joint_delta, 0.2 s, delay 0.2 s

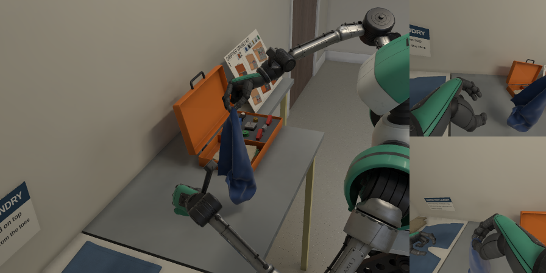R joints 154 49 -138 115 109 -18 72, 524 -56 1173, 5 74 -68, 100 0 7, 0, tips 16 43 122, 23 55 124, 6 55 123, -10 43 56, -22 42 51. L joints 24 39 6 109 78 -73 34, 521 217 1041, 0 -80 -60, -100 0 0, 36, tips 15 -22 124, 24 -73 125, 6 -73 125, -10 -40 66, -21 -39 60. Torso joints 259. Base. Camera 30 1117 1838, 39 -76 -51, -91 -42 -6

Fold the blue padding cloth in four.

R494505527493491461493500t501507497i499495498m500497498r500500500l500500500 L483493521485527501476501t500500500i500500500m500500500r500500500l500500499 B500500500
